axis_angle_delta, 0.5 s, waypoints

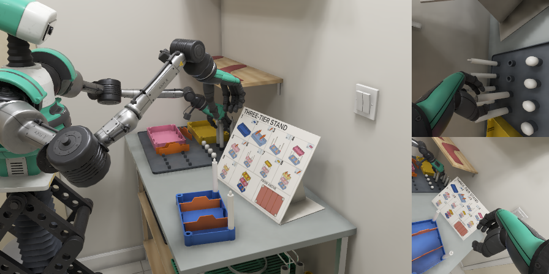R 553 -176 398, 12 11 -99, 75 64 16, 29, tips 15 25 124, 21 69 125, 4 69 125, -12 70 122, -28 72 109. L 662 503 119, 28 49 -83, -87 50 1, 30, tips 15 -24 124, 24 -69 125, 6 -70 125, -10 -40 66, -22 -39 60. Base. Camera 380 -1168 694, 12 93 -34, 99 -14 -4

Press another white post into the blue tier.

right position: 0.0 0.0 0.0; gripper: 3.0; thumb: 0.0 0.0 0.0; index: 0.0 0.0 0.0; middle: 0.0 0.0 0.0; ring: 0.0 0.0 0.0; little: 0.0 0.0 0.0
left position: 0.0 0.0 0.0; gripper: 1.5; thumb: 0.0 -0.6 0.0; index: 0.0 1.0 0.0; middle: 0.0 1.0 0.0; ring: 0.0 0.0 0.0; little: 0.0 0.0 0.0
base: 0.0 0.0 0.0
